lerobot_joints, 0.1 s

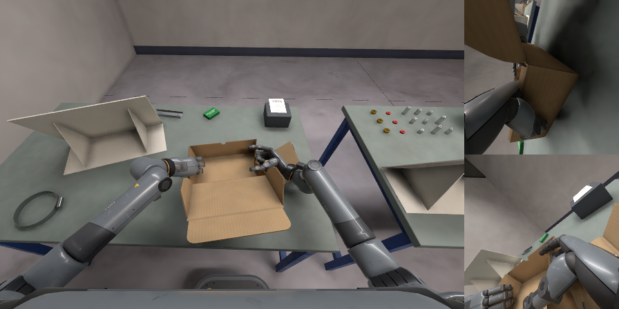R joints 5 25 -16 88 110 -37 2, 558 -78 78, 1 100 -10, 100 -2 -5, 59, tips 18 -6 122, 28 95 126, 6 43 75, -13 40 66. L joints 2 40 -30 111 46 -40 -63, 539 162 32, 60 5 -80, -13 99 -4, 14, tips 13 -36 122, 25 -66 123, 6 -65 122, -15 -70 121. Torso joints 691. Base. Head 0 52. Camera 118 2 660, 62 0 -79, 0 -100 0
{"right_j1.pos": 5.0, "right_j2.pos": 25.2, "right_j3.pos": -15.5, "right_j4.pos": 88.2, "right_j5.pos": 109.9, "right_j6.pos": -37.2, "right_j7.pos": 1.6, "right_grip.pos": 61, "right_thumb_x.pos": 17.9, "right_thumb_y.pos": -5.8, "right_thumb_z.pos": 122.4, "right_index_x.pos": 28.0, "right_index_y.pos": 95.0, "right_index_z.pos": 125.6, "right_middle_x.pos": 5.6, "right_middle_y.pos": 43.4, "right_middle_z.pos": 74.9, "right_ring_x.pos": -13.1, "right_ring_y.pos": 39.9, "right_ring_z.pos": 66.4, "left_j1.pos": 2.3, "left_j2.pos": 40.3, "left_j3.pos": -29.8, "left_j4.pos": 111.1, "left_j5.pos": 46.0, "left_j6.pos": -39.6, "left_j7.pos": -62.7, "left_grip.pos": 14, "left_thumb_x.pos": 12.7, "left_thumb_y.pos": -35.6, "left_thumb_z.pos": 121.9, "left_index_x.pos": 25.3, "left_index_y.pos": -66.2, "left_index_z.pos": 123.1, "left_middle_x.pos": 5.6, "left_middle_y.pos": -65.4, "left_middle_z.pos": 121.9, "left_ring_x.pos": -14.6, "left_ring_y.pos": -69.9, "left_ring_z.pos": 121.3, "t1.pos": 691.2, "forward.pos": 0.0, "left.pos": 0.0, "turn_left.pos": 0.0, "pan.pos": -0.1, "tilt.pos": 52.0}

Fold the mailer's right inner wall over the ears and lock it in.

{"right_j1.pos": 5.1, "right_j2.pos": 23.0, "right_j3.pos": -13.5, "right_j4.pos": 84.5, "right_j5.pos": 112.1, "right_j6.pos": -40.1, "right_j7.pos": -3.2, "right_grip.pos": 61, "right_thumb_x.pos": 5.9, "right_thumb_y.pos": -6.3, "right_thumb_z.pos": 120.8, "right_index_x.pos": 28.0, "right_index_y.pos": 94.2, "right_index_z.pos": 126.6, "right_middle_x.pos": 5.6, "right_middle_y.pos": 43.2, "right_middle_z.pos": 74.9, "right_ring_x.pos": -13.2, "right_ring_y.pos": 39.9, "right_ring_z.pos": 66.5, "left_j1.pos": 1.8, "left_j2.pos": 37.2, "left_j3.pos": -31.0, "left_j4.pos": 109.3, "left_j5.pos": 39.1, "left_j6.pos": -39.4, "left_j7.pos": -61.4, "left_grip.pos": 0, "left_thumb_x.pos": 21.7, "left_thumb_y.pos": -68.9, "left_thumb_z.pos": 105.2, "left_index_x.pos": 24.2, "left_index_y.pos": -54.8, "left_index_z.pos": 119.3, "left_middle_x.pos": 5.6, "left_middle_y.pos": -62.5, "left_middle_z.pos": 120.8, "left_ring_x.pos": -15.0, "left_ring_y.pos": -69.8, "left_ring_z.pos": 121.3, "t1.pos": 689.5, "forward.pos": 0.0, "left.pos": 0.0, "turn_left.pos": 0.0, "pan.pos": -0.1, "tilt.pos": 52.0}
